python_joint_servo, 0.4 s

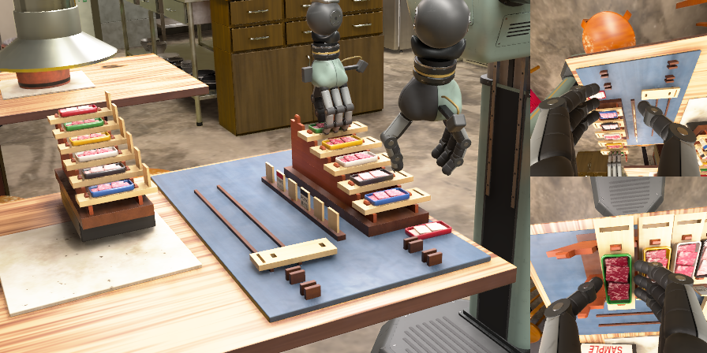R joints 110 25 -113 132 -68 5 104, 361 -95 161, -3 -1 -100, 1 100 -1, 45, tips 0 -33 145, 23 31 147, 0 30 147, -23 31 146. L joints 123 71 -121 106 -83 24 -70, 453 386 233, -6 -25 -97, 97 -23 0, 56, tips 0 38 145, 23 -36 146, 0 -36 147, -23 -36 146. Torso joints 693. Base. Camera 1080 1266 616, -36 -87 -35, -92 40 -5
right.servo_j([1.918, 0.439, -1.973, 2.299, -1.180, 0.096, 1.822])
right.gripper.move(0.045)
right.move_thumb(0.000, -0.033, 0.145)
right.move_index(0.023, 0.031, 0.147)
right.move_middle(0.000, 0.030, 0.147)
right.move_ring(-0.023, 0.031, 0.146)
left.servo_j([2.149, 1.239, -2.105, 1.842, -1.447, 0.419, -1.224])
left.gripper.move(0.056)
left.move_thumb(0.000, 0.038, 0.145)
left.move_index(0.023, -0.036, 0.146)
left.move_middle(0.000, -0.036, 0.147)
left.move_ring(-0.023, -0.036, 0.146)
torso.move(0.693)
base.move(0.000, 0.000, 0.000)

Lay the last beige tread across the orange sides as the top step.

right.servo_j([1.952, 0.459, -1.949, 2.317, -1.196, 0.136, 1.805])
right.gripper.move(0.048)
right.move_thumb(0.000, -0.034, 0.145)
right.move_index(0.023, 0.032, 0.147)
right.move_middle(0.000, 0.031, 0.147)
right.move_ring(-0.023, 0.032, 0.146)
left.servo_j([2.147, 1.240, -2.102, 1.846, -1.443, 0.417, -1.208])
left.move_index(0.023, -0.035, 0.147)
left.move_middle(0.000, -0.035, 0.147)
left.move_ring(-0.023, -0.035, 0.146)
